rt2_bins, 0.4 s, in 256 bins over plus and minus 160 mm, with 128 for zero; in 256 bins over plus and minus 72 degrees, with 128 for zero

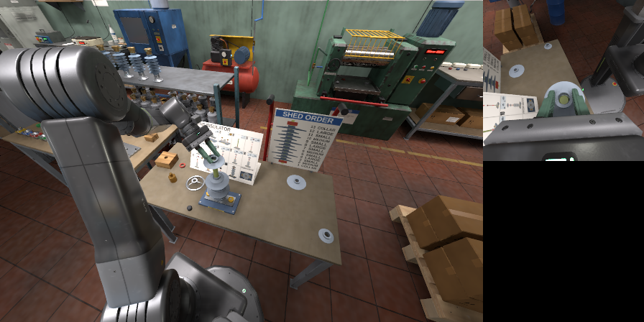R 184 -435 319, -71 7 -71, 10 100 0, 33. Base. Head -62 45. Camera -132 -74 763, 33 -63 -71, -89 -46 0

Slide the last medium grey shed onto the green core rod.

0 128 127 116 128 128 128 192 128 128 128 128 128
